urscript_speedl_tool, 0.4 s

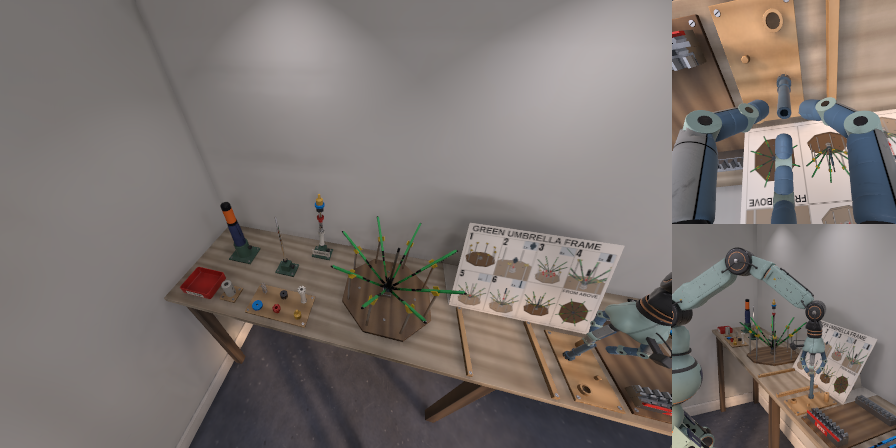R 690 618 234, 0 100 0, -59 0 81, 34, tips 0 -25 147, 21 12 147, -22 12 147. Base. Camera 740, 0 67 75, 100 0 0

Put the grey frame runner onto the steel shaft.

speedl(in_tool([-0.002, 0.001, 0.070, 0.00, 0.00, 0.00]), a=5)
rq_move(195)
set_thumb([0.000, 0.000, 0.000])
set_index([0.000, 0.000, 0.000])
set_middle([0.000, 0.000, 0.000])
set_base([0.000, 0.000, 0.000])
